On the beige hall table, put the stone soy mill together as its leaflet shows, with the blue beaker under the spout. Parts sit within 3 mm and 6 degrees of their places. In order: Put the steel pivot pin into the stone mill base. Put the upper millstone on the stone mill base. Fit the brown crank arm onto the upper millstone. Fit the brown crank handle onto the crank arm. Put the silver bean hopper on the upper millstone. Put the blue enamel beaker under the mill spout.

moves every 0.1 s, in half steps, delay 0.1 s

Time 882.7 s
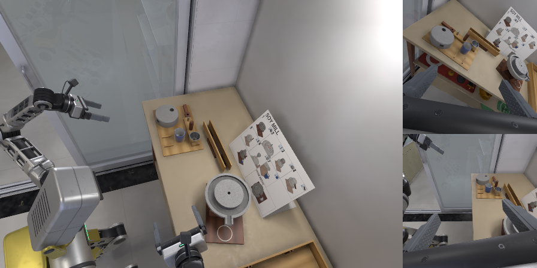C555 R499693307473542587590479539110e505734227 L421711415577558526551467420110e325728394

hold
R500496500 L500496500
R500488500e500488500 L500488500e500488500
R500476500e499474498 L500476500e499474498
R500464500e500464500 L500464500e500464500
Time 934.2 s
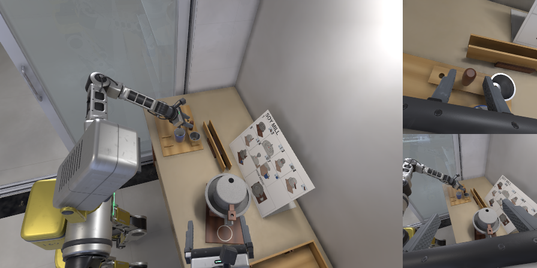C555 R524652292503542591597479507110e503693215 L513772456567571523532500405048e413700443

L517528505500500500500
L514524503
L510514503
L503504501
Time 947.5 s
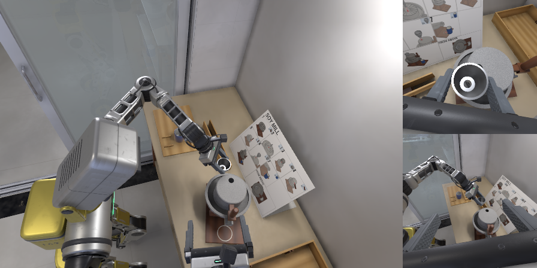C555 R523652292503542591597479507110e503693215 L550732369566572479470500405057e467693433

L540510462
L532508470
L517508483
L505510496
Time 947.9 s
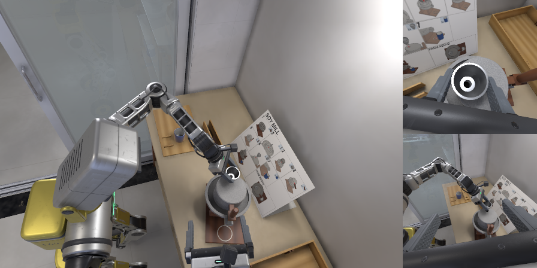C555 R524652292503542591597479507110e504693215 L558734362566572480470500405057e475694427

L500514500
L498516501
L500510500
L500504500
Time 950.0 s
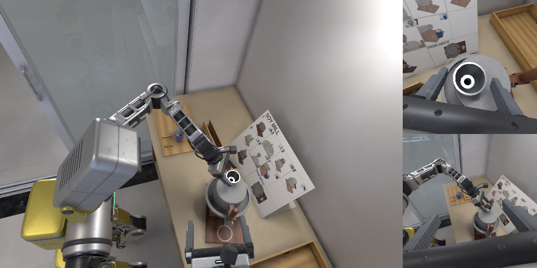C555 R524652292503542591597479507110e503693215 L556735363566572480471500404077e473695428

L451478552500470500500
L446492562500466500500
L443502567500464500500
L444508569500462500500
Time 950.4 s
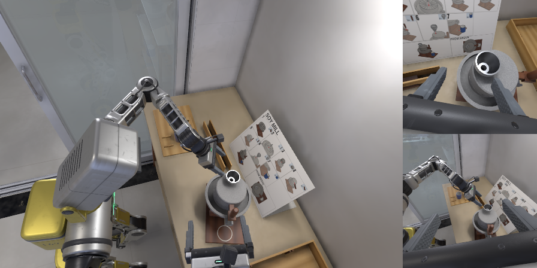C555 R523651292503542591597479507110e504693216 L543731377570572498497500400080e461693436

L446516568500462500500
L447520570500464500500
L447524570500464500500e450510520
L447530570502464499500e454508514
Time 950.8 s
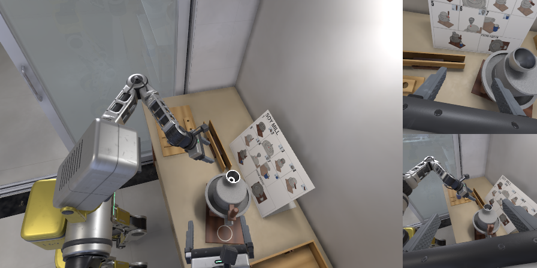C555 R523651292503542591597479507110e504693215 L530735392568571517525500403080e450695441

L450534569502464499500
L452536568500464500500
L452542568500464500500
L455548565502464499500
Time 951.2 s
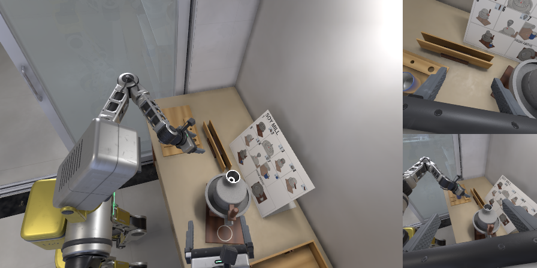C555 R524652292503542591597479507110e503693215 L520742405562571533548500412080e442698443

L458552562502464499500
L460556561502464499500
L460558561502464499500
L460558559502464499500
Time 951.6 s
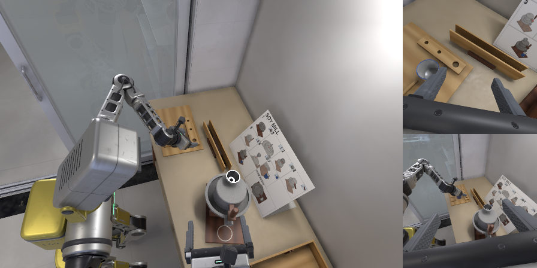C555 R523651292503542591597479507110e503693215 L510755421549570552573500431080e434702444

L459560557502464499500
L457558558502464499500
L460550553502468499500
L467540544502474499500
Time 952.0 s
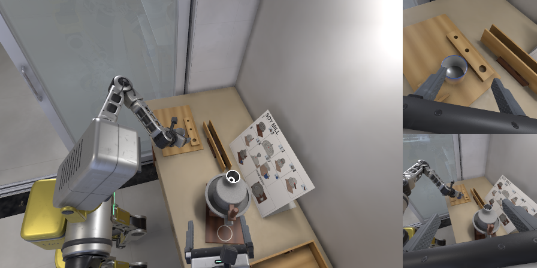C555 R524651292503542591597479507110e503693215 L501767432536569563587500451080e433704444

L477526530502482499500
L490510512500492500500
hold
hold
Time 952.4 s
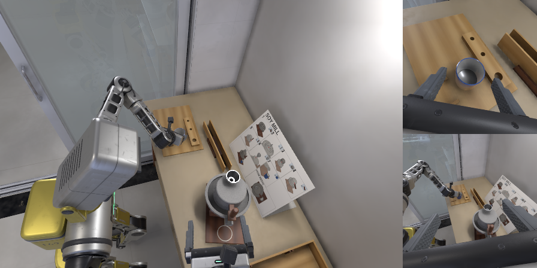C555 R523651292503542591597479507110e503693215 L497771437529568567592500460080e432705444

hold
L505516509
L509532518
L510538522e516502498
L512536521
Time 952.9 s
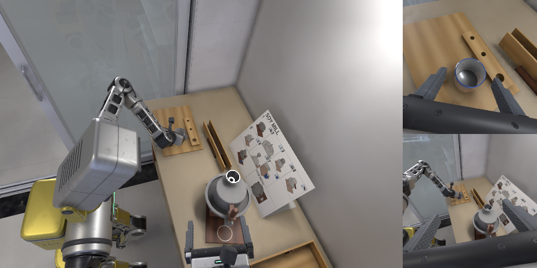C555 R523652292503542591597479507110e503693215 L498775439529568567592500460080e432705444

L511532519
L505530515
L503516509
hold
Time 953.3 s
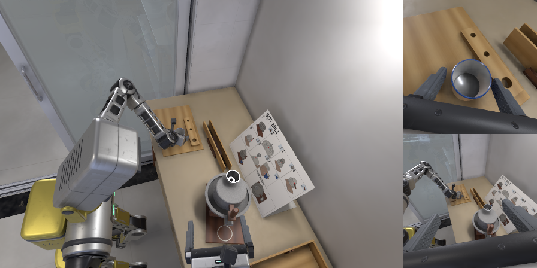C555 R524651292503542591597479507110e504693215 L500783444529568567592500460080e436706443

hold
L500500500500500500460
L500500500500500500460
L500500500500500500460
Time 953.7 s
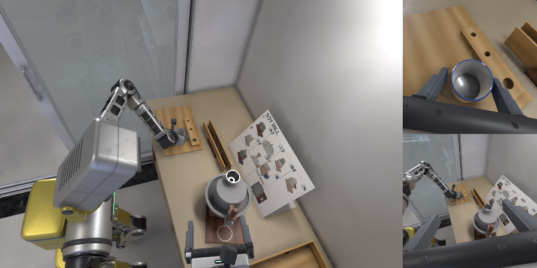C555 R523651292503542591597479507110e504693216 L500783444529568567592500460057e436706443

L500500500500500500490
L500498500500500500490
L500490500500500500490
L502480493
L507472466494504502500
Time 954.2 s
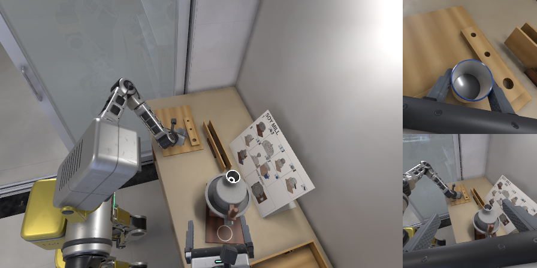C555 R524652292503542591597479507110e504693216 L500782444529568567592500460057e435706443

L512468432489510506500
L516468409486512507500
L517472398486514507500
L516476392488514509500
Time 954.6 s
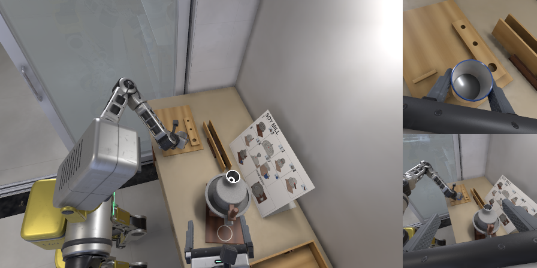C555 R523651292503542591597479507110e504693215 L503775428531575558589500454057e441706443

L516478392490514508500e577500479
L516482392491514505500
L516486390491514505500
L516490390493514505500
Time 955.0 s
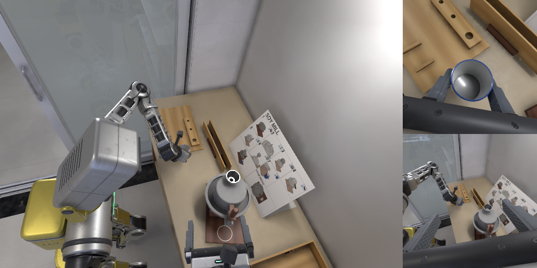C555 R524652292503542591597479507110e503693215 L507770404533581549583500444057e459707437

L518492391495514504500e590512444
L521494393496514501500e588510437
L521496393498514501500e584510427
L520500391500514500500e585496416
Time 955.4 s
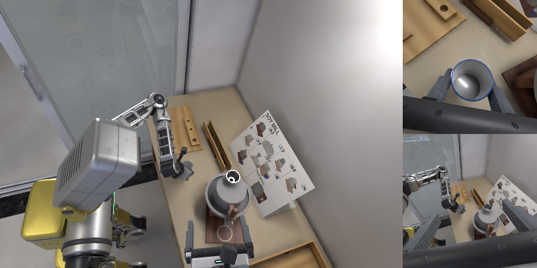C555 R524652292503542591597479507110e503693215 L511768383536583543577500436057e474709427

L523504392501514497500e581480407
L525506393501516497500e570480398
L528508394503516497500e555498399
L533512397504514494500e543510400
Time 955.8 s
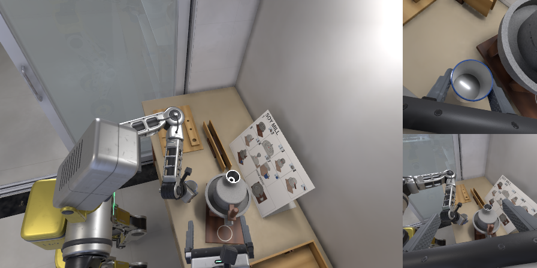C555 R524652292503542591597479507110e504693216 L518769355542582540568500427057e495707401

L538516399504514492500
L545518401505514492500
L551520405507516489500
L560522413508516487500
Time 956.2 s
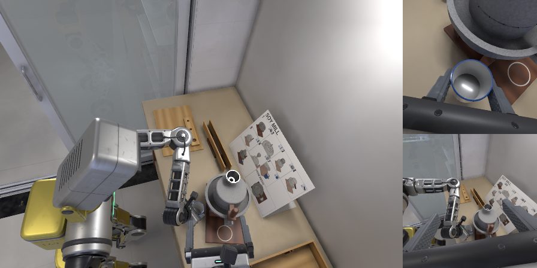C555 R524652292503542591597479507110e503693215 L527773333550577539561501421057e501711378

L568524422508514487500
L566522442506512487500
L559516462505512490500
L536508481502508493500
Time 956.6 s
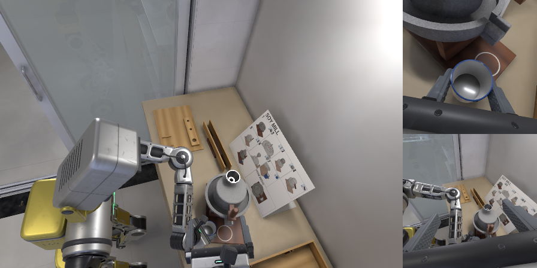C555 R524652292503542591597479507110e503693215 L541778318561570538553500415057e501714363

hold
hold
hold
hold
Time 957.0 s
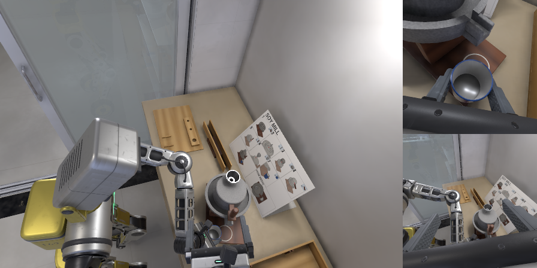C555 R524651292503542591597479507110e503693215 L544779317563568537551500414057e500714363

hold
L524500506
L547502513
L559504515
L559506515
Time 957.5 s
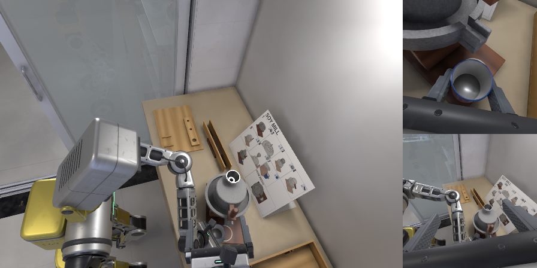C555 R523652292503542591597479507110e503693215 L549779318563568537551500414057e501714363

L539512509
L518518504
hold
L500502500
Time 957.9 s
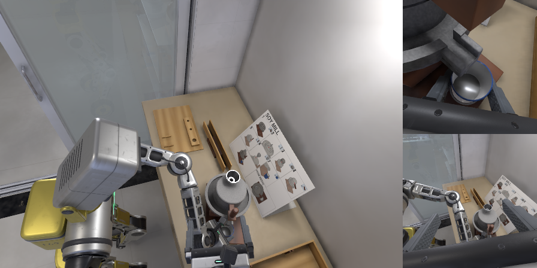C555 R523652292503542591597479507110e503693215 L558782321563568537551500414057e500716362

hold
hold
L500504500500500500517
hold
hold
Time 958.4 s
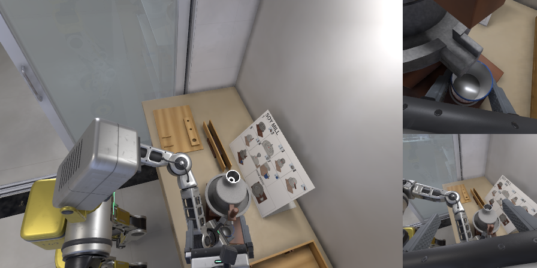C555 R523652292503542591597479507110e503693215 L558782321563568537551500414074e500716362

hold
L489494493
L470486483
L455480476
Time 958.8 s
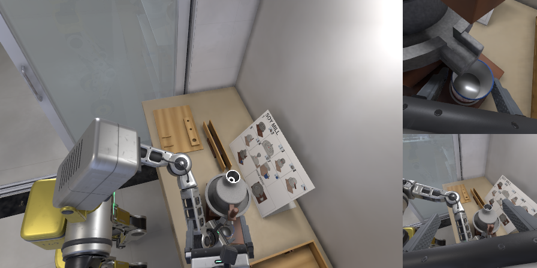C555 R524652292503542591597479507110e503693215 L557781320563568537551500414074e500715362

L449480471
L449472470
L446456468
L449448471e503470484
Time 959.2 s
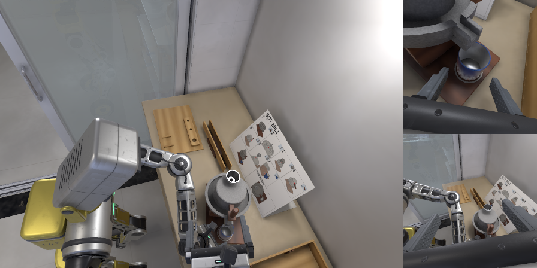C555 R524652292503542591597479507110e503693215 L545775313563568537551500414074e500712359

L460452478
L476466487
L490484495
hold
